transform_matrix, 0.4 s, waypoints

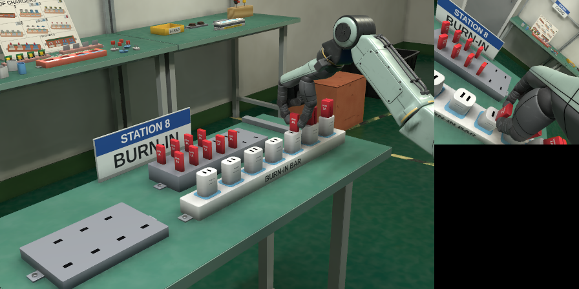R 461 -186 113, 4 -1 -100, 93 -35 4, 8, tips 20 38 148, 21 76 149, 9 54 76, -13 52 68. Camera 119 976 540, 40 -84 -38, -91 -42 -3
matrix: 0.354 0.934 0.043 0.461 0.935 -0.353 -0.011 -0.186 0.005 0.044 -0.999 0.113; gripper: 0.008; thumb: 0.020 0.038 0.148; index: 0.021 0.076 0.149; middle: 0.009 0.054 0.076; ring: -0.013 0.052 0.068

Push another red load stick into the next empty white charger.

matrix: 0.354 0.935 0.036 0.461 0.935 -0.354 -0.008 -0.186 0.005 0.037 -0.999 0.111; gripper: 0.011; thumb: 0.019 0.036 0.148; index: 0.021 0.077 0.149; middle: 0.009 0.053 0.077
